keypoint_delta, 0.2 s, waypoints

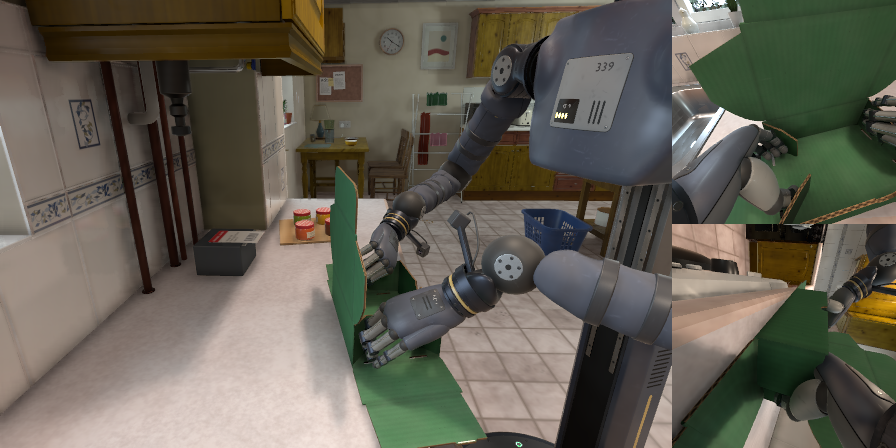R 27 359 689, -83 54 -15, 17 -1 -98, 0, tips 15 41 124, 21 53 126, 4 53 125, -12 54 121, -28 51 109. L 88 362 510, -12 87 48, 97 1 23, 51, tips 14 -17 124, 21 -81 125, 4 -84 125, -13 -87 122, -27 -89 109. Base. Camera 1305, 0 32 95, 100 1 0

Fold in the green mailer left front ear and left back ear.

R502513502496492499496492499t504529486i499481491m501492496r500498499l500500500 L497501509509501502493501498t501507500i500497500m500499500r500500500l499500501 B500500500
